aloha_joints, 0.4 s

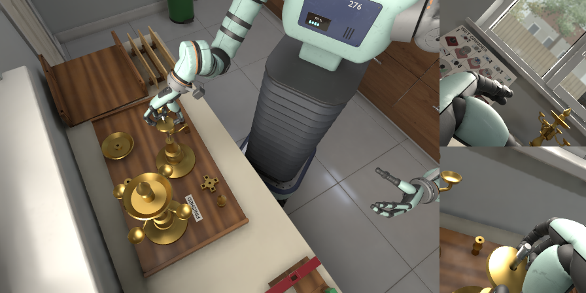R joints 35 13 0 111 41 -132 109, 542 -254 236, 26 23 -94, 64 -77 0, 28, tips 13 13 91, 13 68 91, 5 38 53. L joints -2 74 -25 106 20 42 108, 415 291 250, 17 -98 9, -98 -18 -9, 81, tips 13 10 103, 18 -89 104, 3 -89 105. Torso joints 284. Camera 807 70 829, -43 -24 -87, -53 85 2
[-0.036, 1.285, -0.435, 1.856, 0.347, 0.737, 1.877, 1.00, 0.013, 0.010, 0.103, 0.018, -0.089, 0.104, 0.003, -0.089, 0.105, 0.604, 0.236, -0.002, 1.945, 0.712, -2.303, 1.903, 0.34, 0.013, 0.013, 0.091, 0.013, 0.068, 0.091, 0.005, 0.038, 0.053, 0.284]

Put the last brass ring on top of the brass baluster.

[-0.034, 1.285, -0.437, 1.853, 0.346, 0.738, 1.878, 1.00, 0.013, 0.010, 0.103, 0.018, -0.089, 0.104, 0.003, -0.089, 0.105, 0.483, 0.323, -0.122, 1.888, 0.606, -2.015, 1.896, 0.16, 0.013, 0.023, 0.088, 0.015, 0.056, 0.088, 0.005, 0.038, 0.053, 0.285]
